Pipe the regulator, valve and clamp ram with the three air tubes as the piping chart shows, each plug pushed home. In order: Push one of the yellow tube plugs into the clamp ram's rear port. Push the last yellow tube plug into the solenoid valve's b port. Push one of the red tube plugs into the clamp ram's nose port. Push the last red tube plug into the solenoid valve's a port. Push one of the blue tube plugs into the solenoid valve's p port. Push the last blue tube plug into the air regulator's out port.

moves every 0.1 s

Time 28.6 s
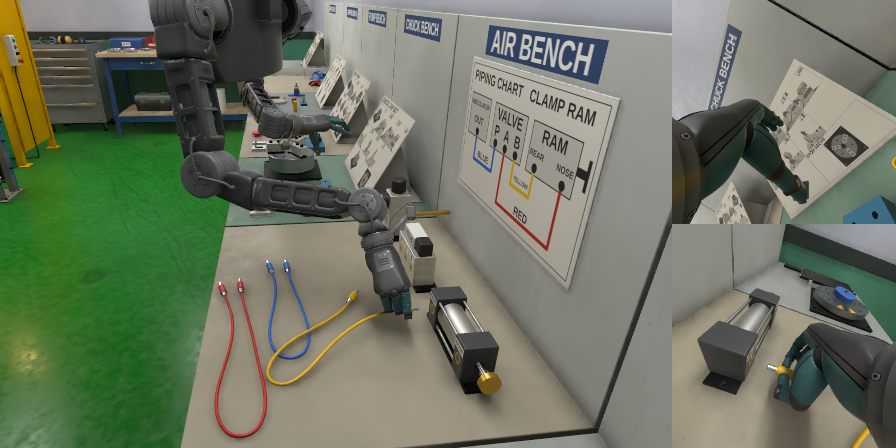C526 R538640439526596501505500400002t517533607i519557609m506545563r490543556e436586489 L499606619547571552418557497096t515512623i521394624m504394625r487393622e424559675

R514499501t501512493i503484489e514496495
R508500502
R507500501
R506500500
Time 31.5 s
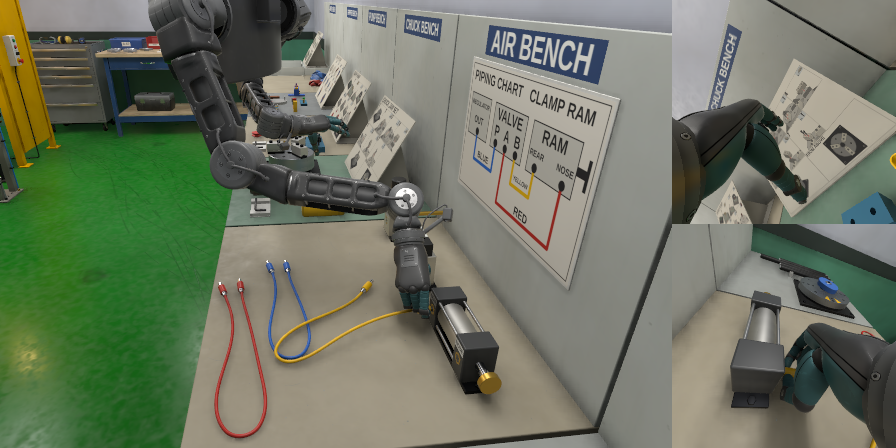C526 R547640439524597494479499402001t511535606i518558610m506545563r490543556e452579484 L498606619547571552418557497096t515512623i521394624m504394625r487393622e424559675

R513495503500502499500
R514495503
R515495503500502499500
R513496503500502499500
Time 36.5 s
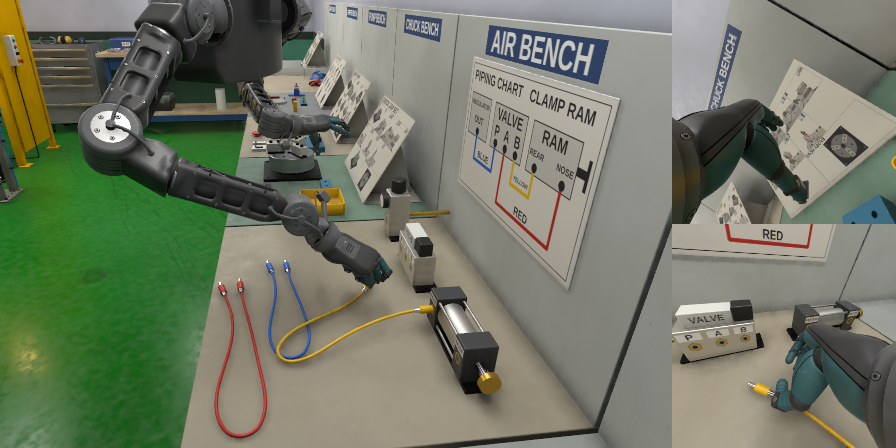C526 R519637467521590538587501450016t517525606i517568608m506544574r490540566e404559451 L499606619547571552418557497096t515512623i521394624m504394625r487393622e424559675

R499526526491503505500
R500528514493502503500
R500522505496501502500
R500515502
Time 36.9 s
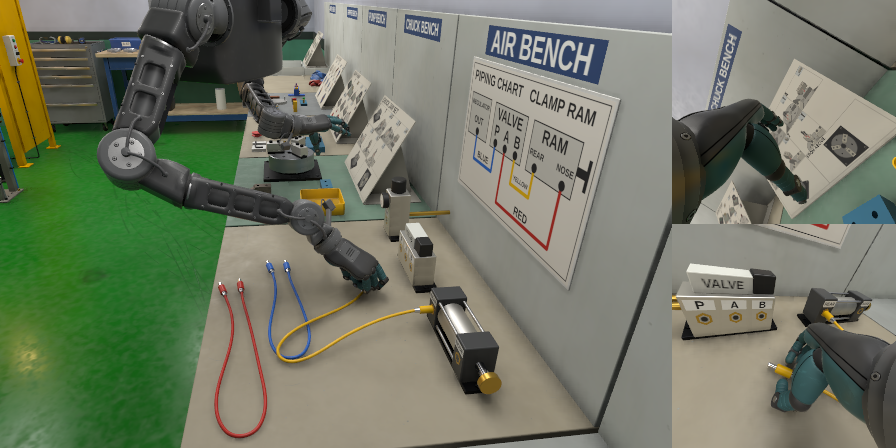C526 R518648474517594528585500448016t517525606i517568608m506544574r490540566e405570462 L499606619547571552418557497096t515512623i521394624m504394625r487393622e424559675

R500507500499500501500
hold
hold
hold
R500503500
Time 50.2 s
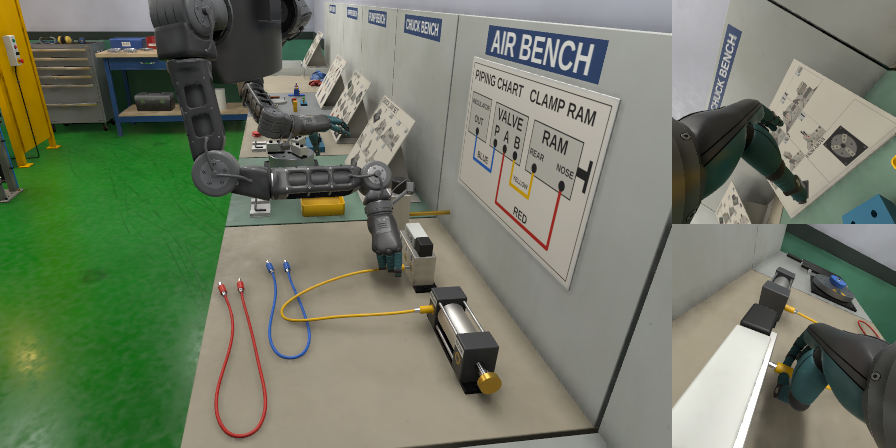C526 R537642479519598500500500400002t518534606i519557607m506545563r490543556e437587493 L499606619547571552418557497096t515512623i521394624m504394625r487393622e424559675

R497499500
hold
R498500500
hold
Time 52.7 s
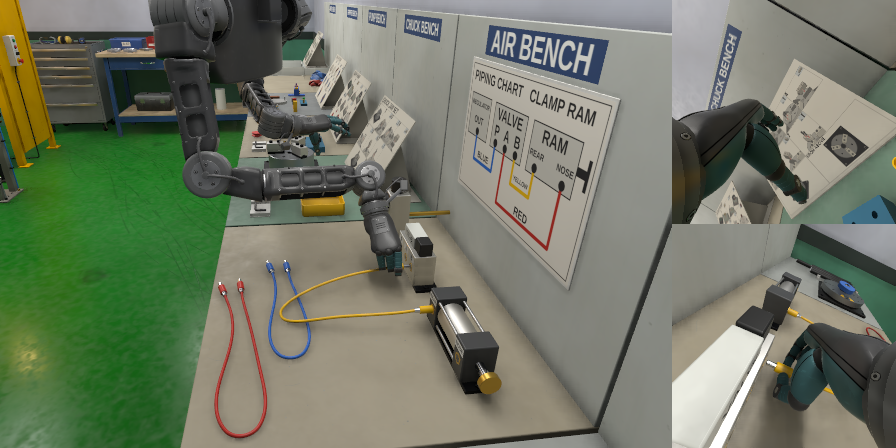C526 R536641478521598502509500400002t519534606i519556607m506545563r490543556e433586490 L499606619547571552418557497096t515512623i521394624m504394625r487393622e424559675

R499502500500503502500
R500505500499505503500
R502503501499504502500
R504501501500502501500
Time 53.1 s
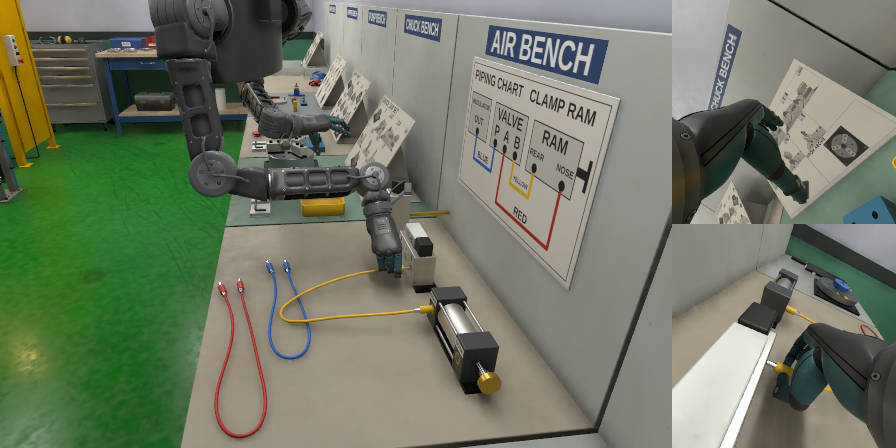C526 R536642479518598500504499400002t519534606i519556607m506545563r490543556e436587492 L499606619547571552418557497096t515512623i521394624m504394625r487393622e424559675

R504500500
R504500501
R505500501
R506499501
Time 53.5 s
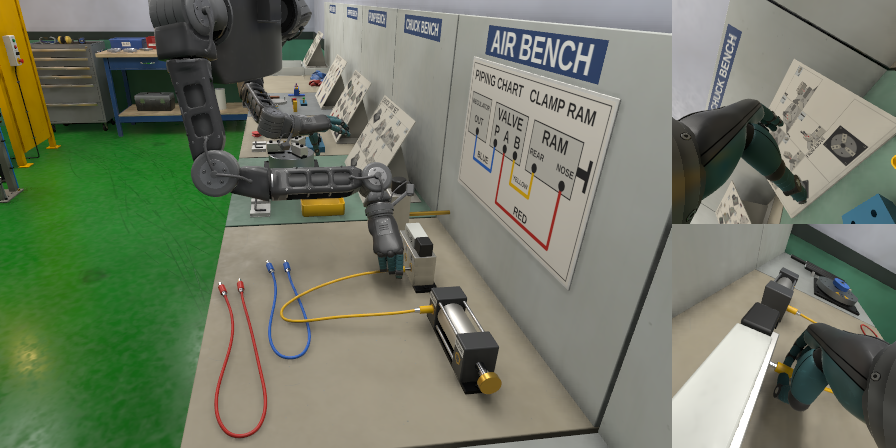C526 R537643478517599500503500400002t518534606i519557607m506545563r490543556e437586493 L499606619547571552418557497096t515512623i521394624m504394625r487393622e424559675

Rt504523486i505480486
hold
hold
R503499502
R500499501
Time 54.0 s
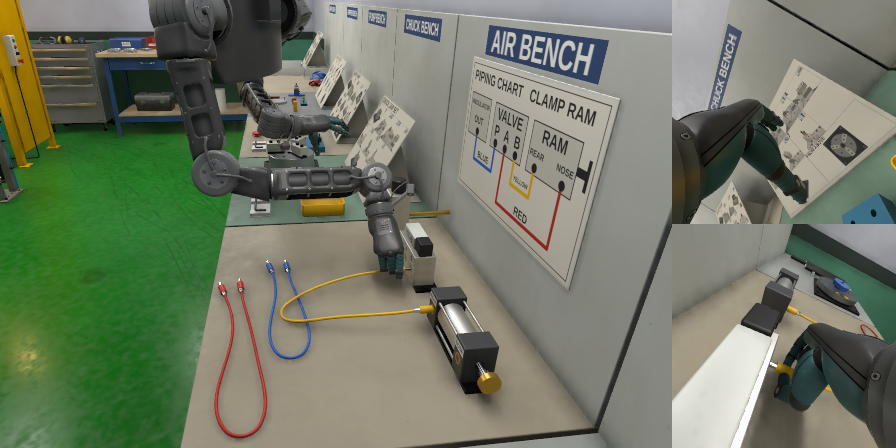C526 R537642478517598500503500400002t518534606i519557607m506545563r490543556e437586493 L499606619547571552418557497096t515512623i521394624m504394625r487393622e424559675

R498499501
R496499500
hold
hold
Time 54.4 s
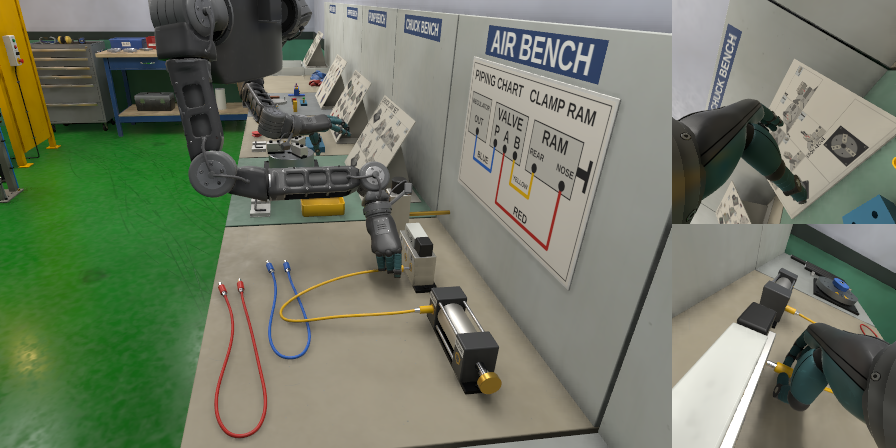C526 R536642478518598500504500400002t519534606i519556607m506545563r490543556e436587492 L499606619547571552418557497096t515512623i521394624m504394625r487393622e424559675

hold
hold
R499499501500497498500
R499497502500494495500
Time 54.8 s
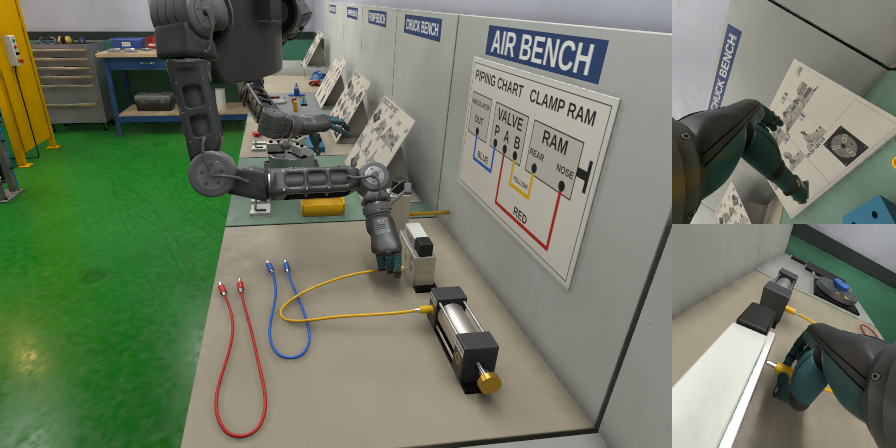C526 R536642479519598501505500400002t519534606i519556607m506545563r490543556e435587492 L499606619547571552418557497096t515512623i521394624m504394625r487393622e424559675

R499497502501493493500
R500497502501493493500e485499490
R502498501
R503499501
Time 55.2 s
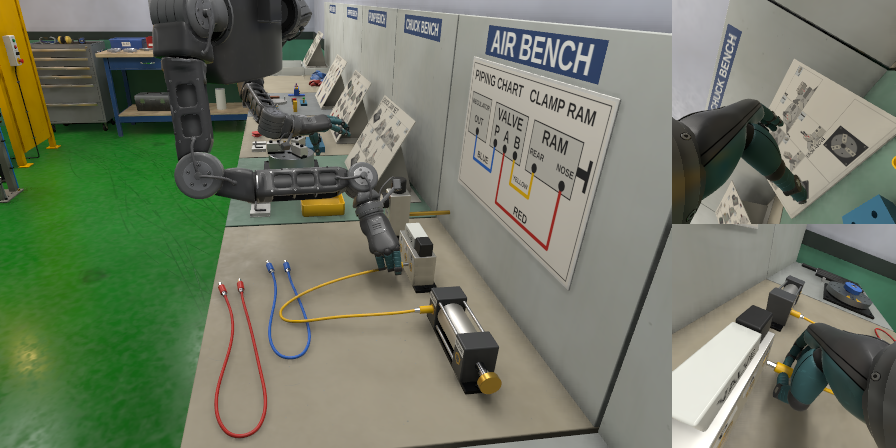C526 R536641479526596504514500401002t519534606i519556607m506545563r490543556e429586489 L499606619547571552418557497096t515512623i521394624m504394625r487393622e424559676

R505499501
R504500500
R505500500
R506499500
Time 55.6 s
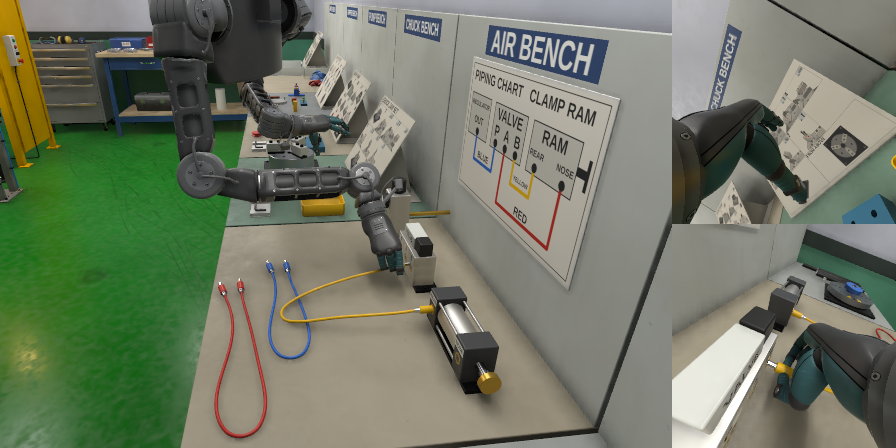C526 R537641479526596504514500401002t518534606i519557607m506545563r490543556e431586489 L499606619547571552418557497096t515512623i521394624m504394625r487393622e424559676

hold
hold
hold
R502498501
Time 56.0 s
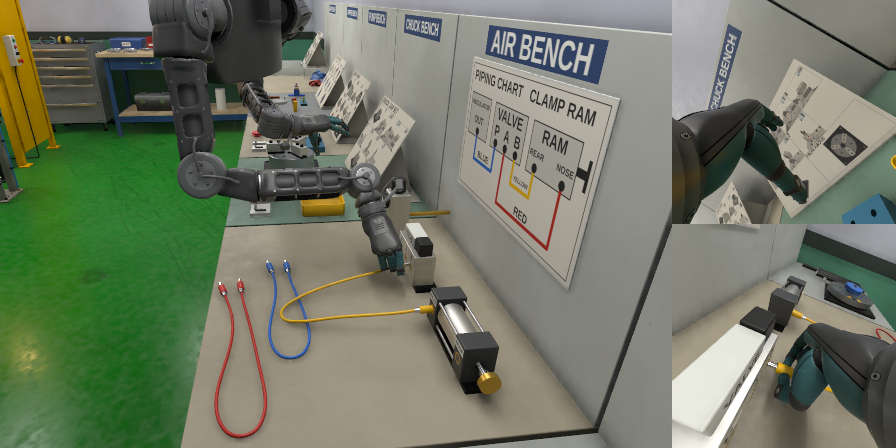C526 R537641479526596504514500401002t517534606i519557607m506545563r490543556e431586489 L499606619547571552418557497096t515512623i521394624m504394625r487393622e424559675

R500498501
R498499500
R496500499
R496500499500500500500t504523485i505480487
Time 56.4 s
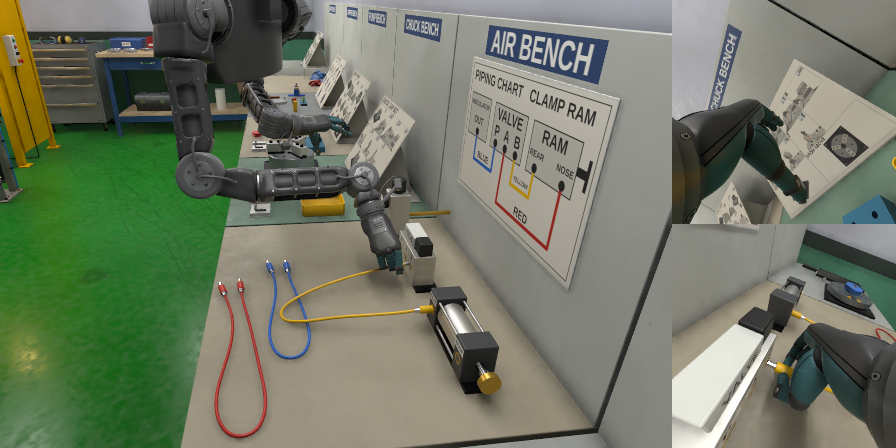C526 R536641479527596504514500401002t518534606i519556607m506545563r490543556e429586489 L499606619547571552418557497096t515512623i521394624m504394625r487393622e424559675

hold
R500500500
hold
hold
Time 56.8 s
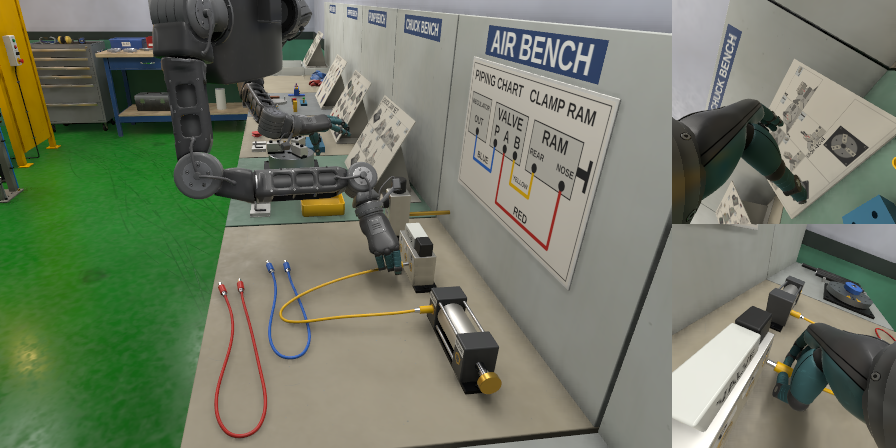C526 R536641479527596504514500401002t519534606i519557607m506545563r490543556e429586489 L499606619547571552418557497096t515512623i521394624m504394625r487393622e424559675

R500501499500504505500
R501502499500507508500
R504501500500505506500
R503501500
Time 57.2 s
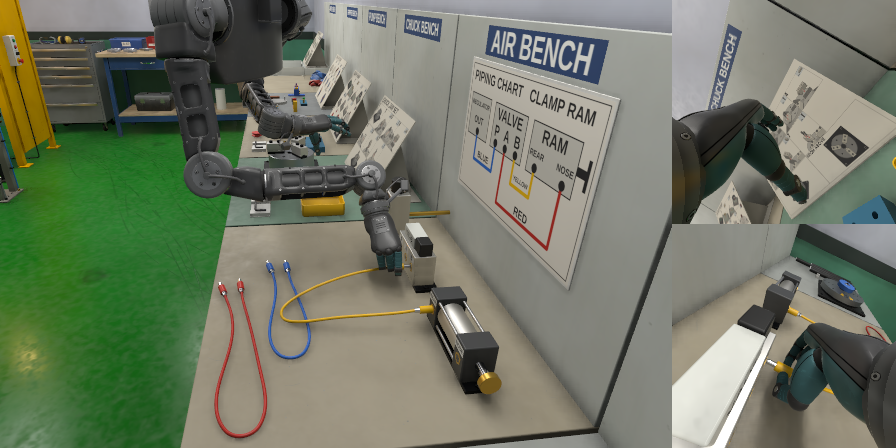C526 R536641479520598502508501400001t520534606i518557608m506545563r490543556e434587491 L499606619547571552418557497096t515512623i521394624m504394625r487393622e424559675

R503501500
R505500501
R505499501
R504500501
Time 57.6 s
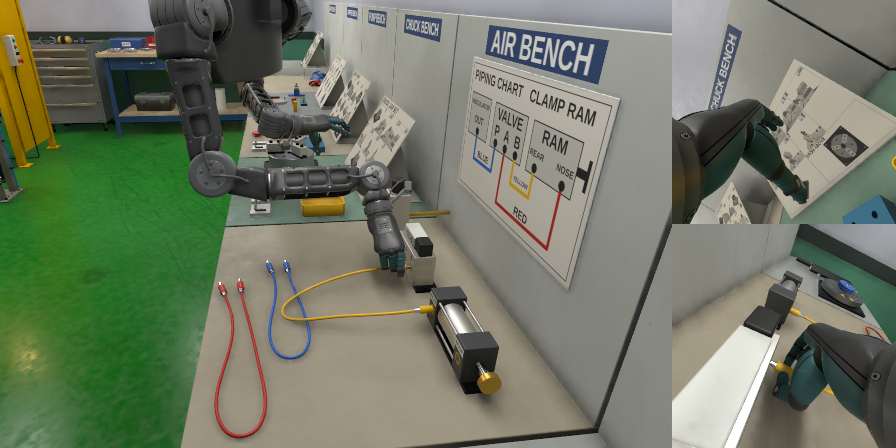C526 R537641479519598502508501400001t519535606i518557608m506545563r490543556e436586492 L499606619547571552418557497096t515512623i521394624m504394625r487393622e424559675

hold
hold
Rt502522486i505479485
hold
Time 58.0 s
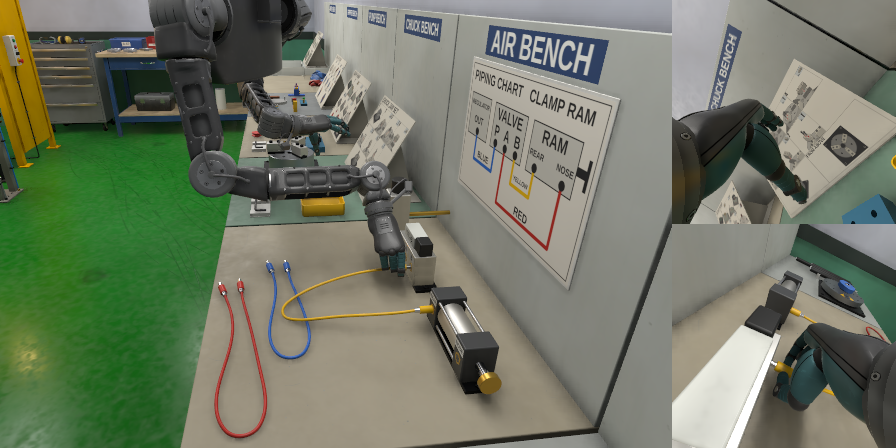C526 R538642479519598502508500400001t519535606i518557608m506545563r490543556e436586492 L499606619547571552418557497096t515512623i521394624m504394625r487393622e424559675

hold
R505498501500503500500
R507498502500506499500
R509498502500508498500e513497499
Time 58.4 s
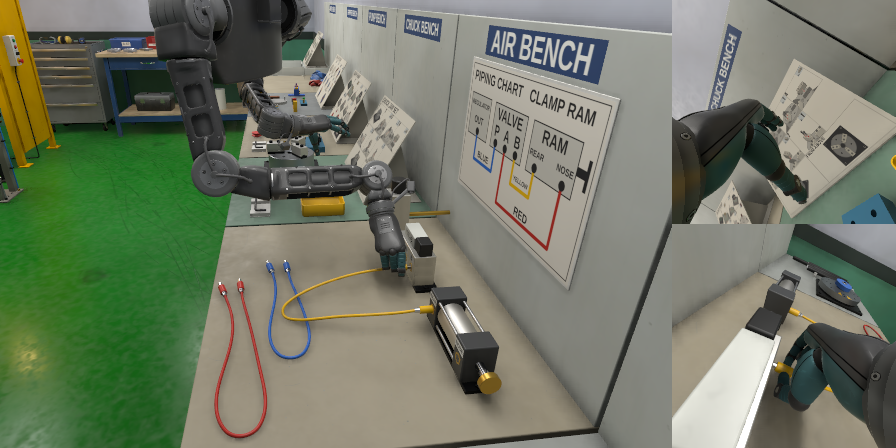C526 R538641479520598501503500400001t518535606i518557608m506545563r490543556e438587493 L499606619547571552418557497096t515512623i521394624m504394625r487393622e424559675

R509498502500509498500e515495494
R510497502500510498500e516495494
R511497503501510498500e516495496
R512497503501508497500e514496499
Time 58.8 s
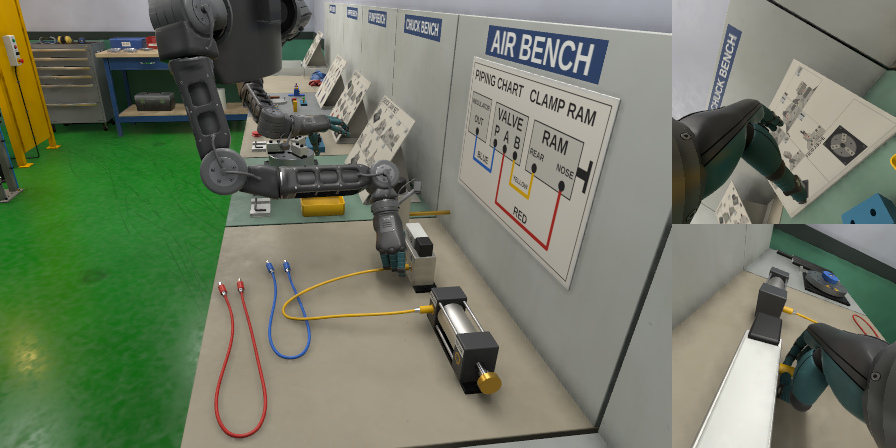C526 R540641479522598498489500401001t515536605i518558608m506545563r490543556e443585491 L499606619547571552418557497096t515512623i521394624m504394625r487393622e424559675

R512497503501506497500
R512496503500504498500
R512496503
R512496503
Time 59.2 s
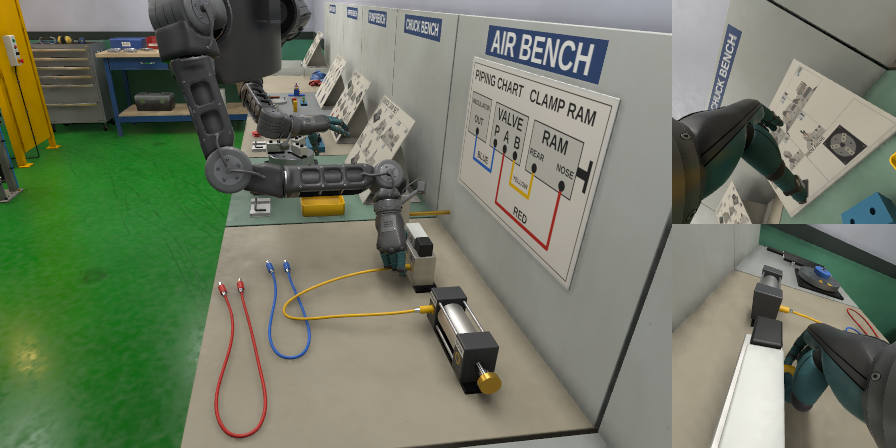C526 R541641479523597496482501402000t514536605i518558608m506545563r490543556e445584491 L499606619547571552418557497096t515512623i521394624m504394625r487393622e424559676

hold
hold
hold
R509497502
R509498501
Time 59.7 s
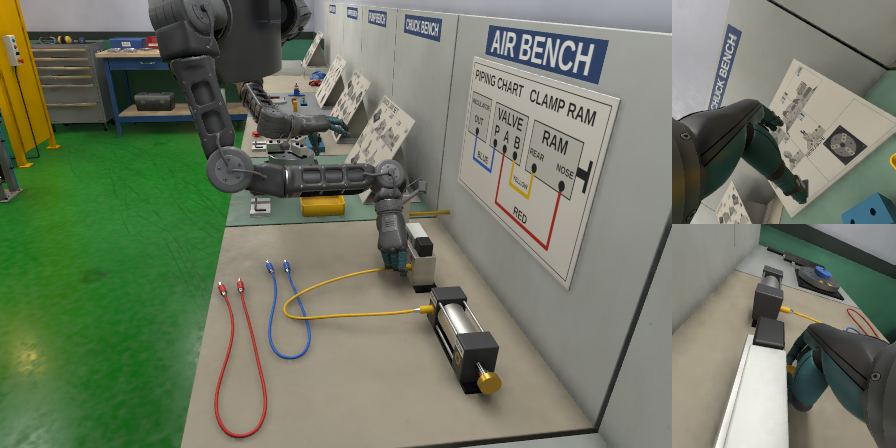C526 R541641479523597496482501402000t514536605i518558608m506545563r490543556e446584492 L499606619547571552418557497096t515512623i521394624m504394625r487393622e424559676

R506499501500494499500
R502499500500489499500
R499500499500487500500
R497501499500487500500
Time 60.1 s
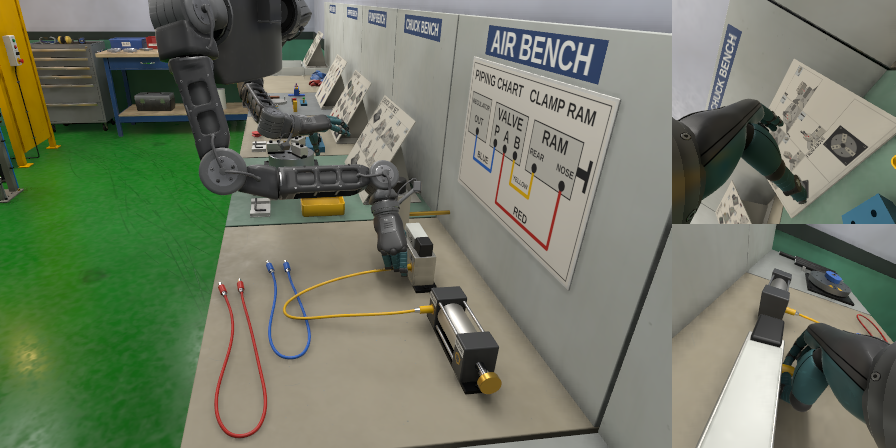C526 R541641479524597499495501400001t516536605i518558608m506545563r490543556e441584488 L499606619547571552418557497096t515512623i521394624m504394625r487393622e424559676

R497501499500491500500
Rt503521487i505478484
hold
hold
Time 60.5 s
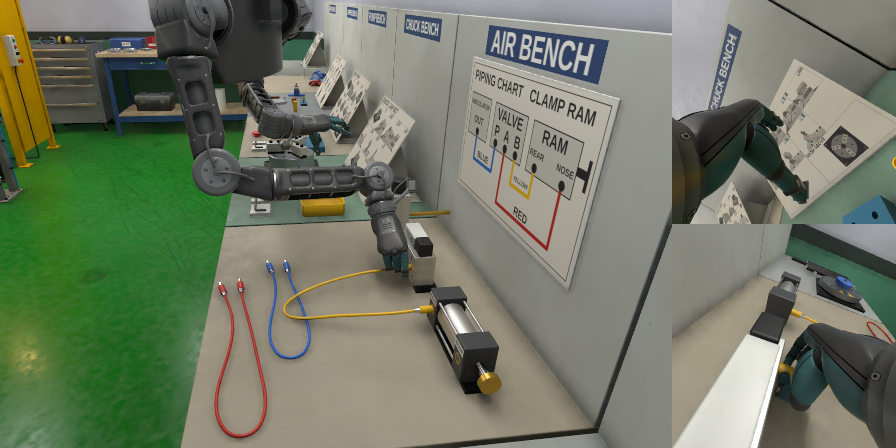C526 R540641479524597501503501400001t517535605i518558608m506545563r490543556e439584486 L499606619547571552418557497096t515512623i521394624m504394625r487393622e424559676

Re498502506
Re495507519
Re494510529
Re494509533
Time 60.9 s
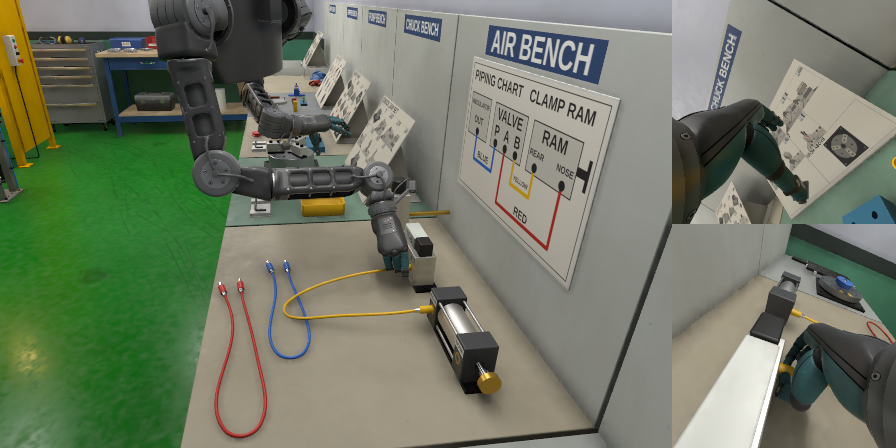C526 R540641479524597502503501400001t517536605i519558608m506545563r490543556e438587493 L499606619547571552418557497096t515512623i521394624m504394625r487393622e424559675

Re496507535
R498501499e497506537
Re499504538
R497501499e501502538
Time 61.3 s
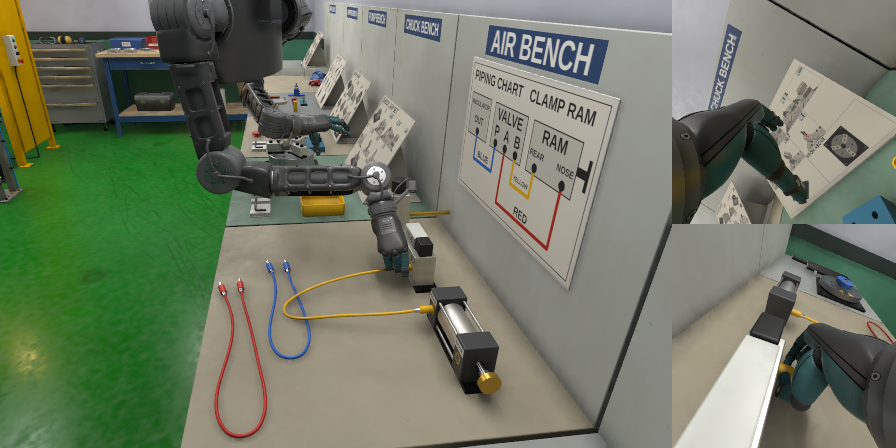C526 R541641479524597502503501400001t517535605i519558608m506545563r490543556e437589508 L499606619547571552418557497096t515512623i521394624m504394625r487393622e424559675

R497502499t502519488i504480485e502500537
Rt501509495i502490494e502499524
R498502499t500499500i500500501
R499502499t500497501i499502500e499500494
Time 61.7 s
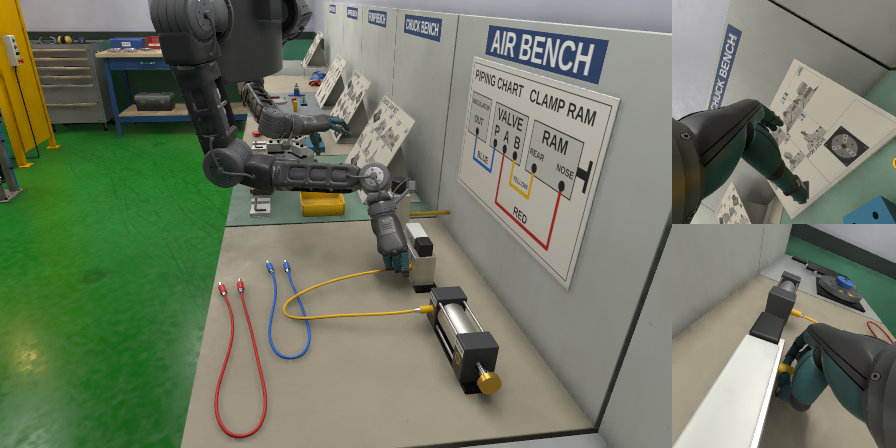C526 R541641479524597502503501400002t517535605i519559609m506545563r490543556e438589518 L499606619547571552418557497096t515512623i521394624m504394625r487393622e424559675

R500502499t500495501i499504500e499501489
R499500499500501499500t499487500i498513498m500499504r500498503e497501490
R496495499t498478505i497525504m500500506r500499505e493502491
R490488499500500497500t499480513i498524515m500500506r500499505e483503486
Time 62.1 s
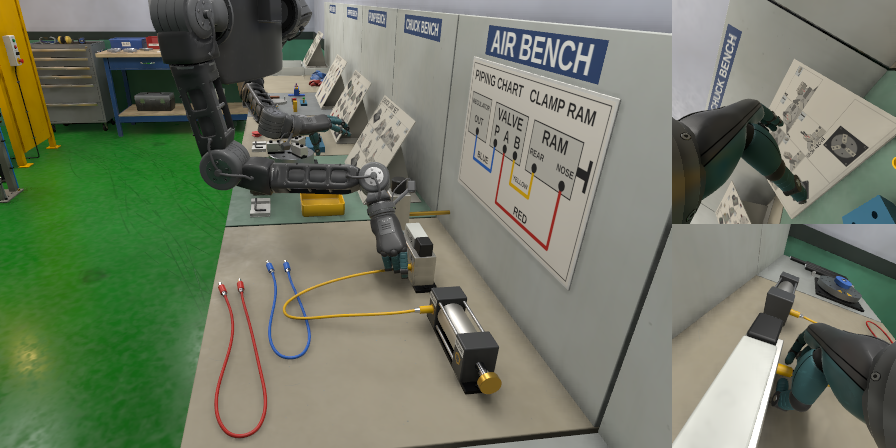C526 R540641479525597501502501400021t516522607i517572609m506544566r490542558e436589514 L499606619547571552418557497096t515512623i521394624m504394625r487393622e424559675

R484482497500499494500t499482516i499515514m500500506r500499506e472503477
R476480495502494493500m500499505e460500465
R469482495504489494500i500502502m500499504r500498504e450496461
R467486494505484495500i500502501e448494472
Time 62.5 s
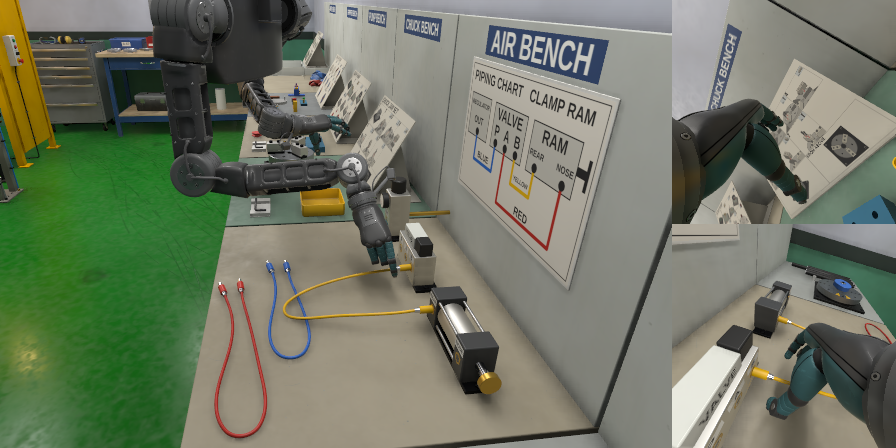C526 R531633477533594506510503401047t515504623i515588623m506543573r490541564e420589501 L499606619547571552418557497096t515512623i521394624m504394625r487393622e424559676

R469490494506482495500m500500501
R471492494506482496500r500500501
R472493493505482498500
R473494493505482499500
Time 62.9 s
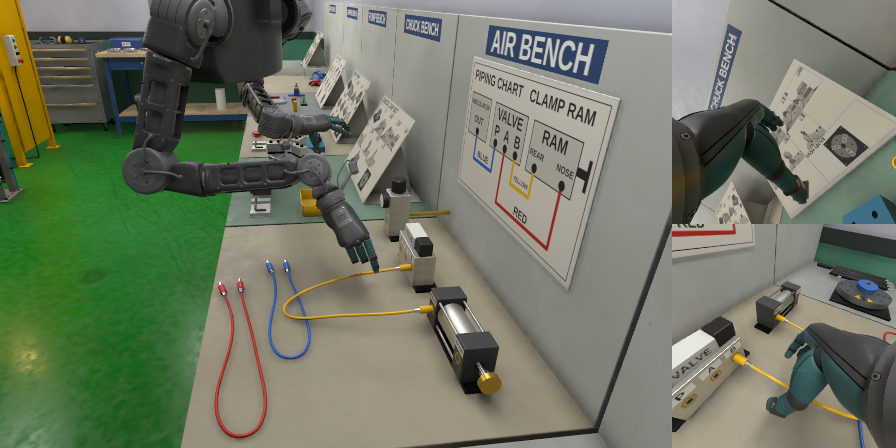C526 R518629475534591523536510407047t515504623i515589624m506543574r490540566e401584490 L499606619547571552418557497096t515512623i521394624m504394625r487393622e424559676

R474495494506482499500
R474496494506482499500
R473496494505482499500
R473497494505482500500
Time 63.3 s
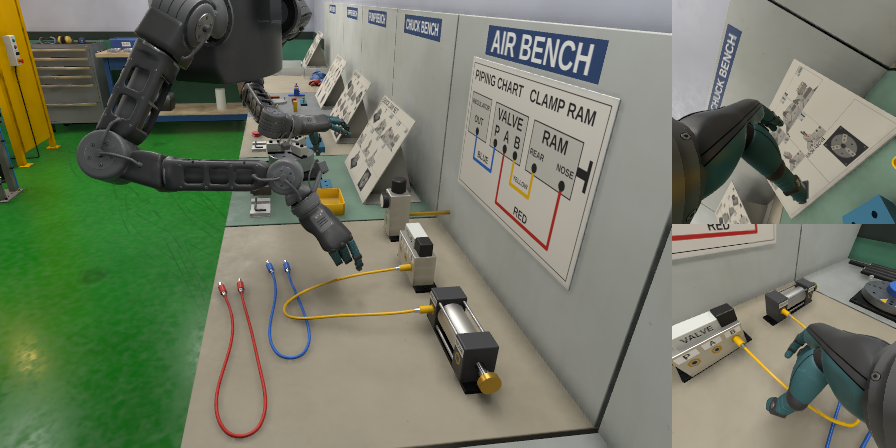C526 R506627473526589538559516421048t515504623i515589624m506543574r490540566e387572475 L499606619547571552418557497096t515512623i521394624m504394625r487393622e424559676

R473498494504482500500
R474499493503481499500e485453460
R473501494502481499500e491449459
R473502494501482499500
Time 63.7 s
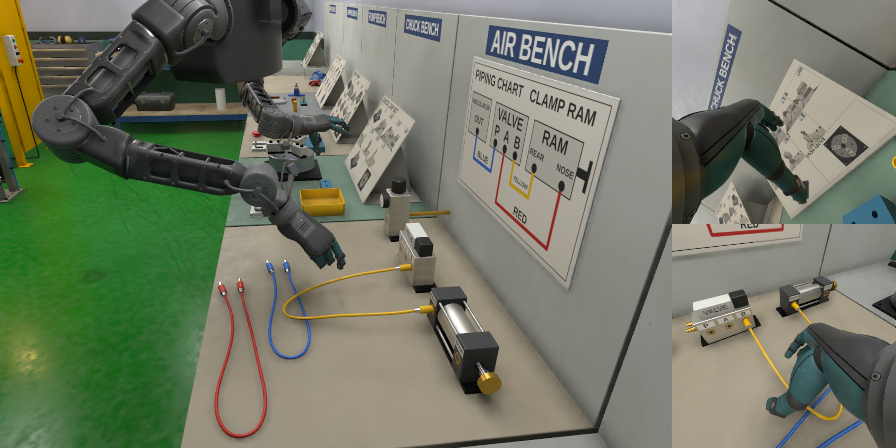C526 R494627471515587548579519441048t515504623i515589624m506543574r490540566e381552458 L499606619547571552418557497096t515512623i521394624m504394625r487393622e424559676

R474503495501482498500
R477503496501483497500
R480503496500485497500
R482503497500487498500
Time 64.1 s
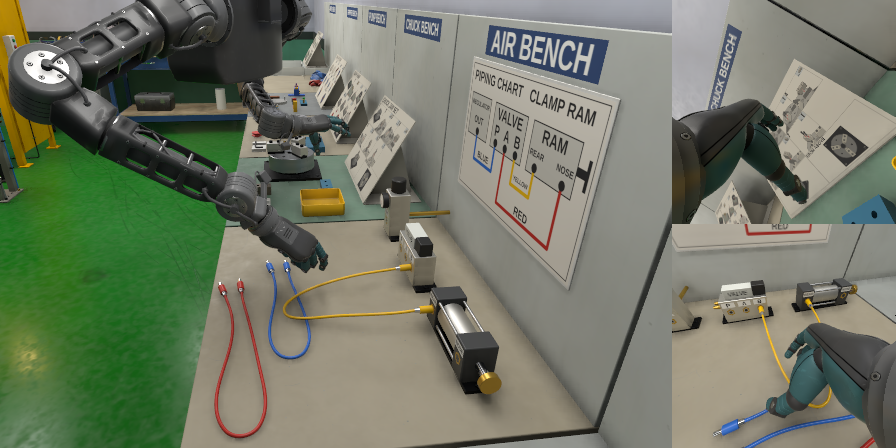C526 R483628469506586551592516463048t515504623i515589624m506543574r490540566e386530443 L499606619547571552418557497096t515512623i521394624m504394625r487393622e424559676

R485503498500490499500
R490502497500494499500e519478489
R493503498500496499500e504494498
R494503499499496499500e496504502
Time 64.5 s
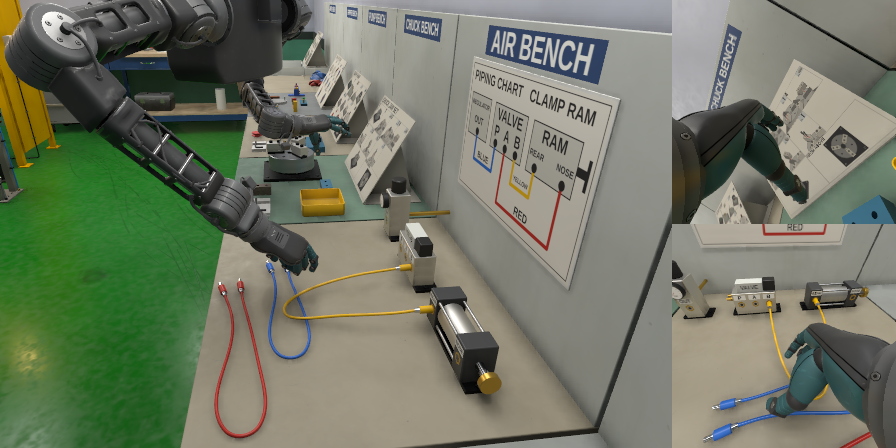C526 R478629467502586551595514473048t515504623i515589624m506543574r490540566e395518437 L499606619547571552418557497096t515512623i521394624m504394625r487393622e424559675

R494502498499495499500e491506504
R493501499500495499500e487507506
R493501499500495498500e486510508
R492502498500495498500e480514512
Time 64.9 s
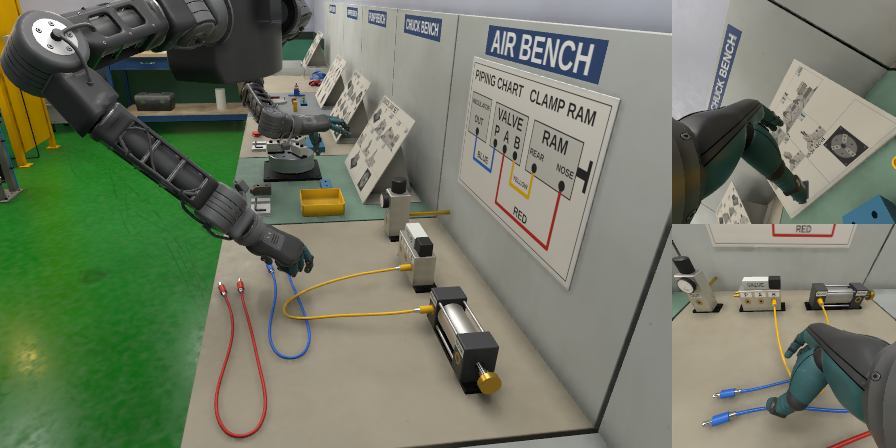C526 R475630467500586551597512480048t515504623i515589624m506543574r490540566e390521439 L499606619547571552418557497096t515512623i521394624m504394625r487393622e424559676

R485504496500490497500e471523520
R477506495499485496500
R473506494500482495500
R474506494500482495500
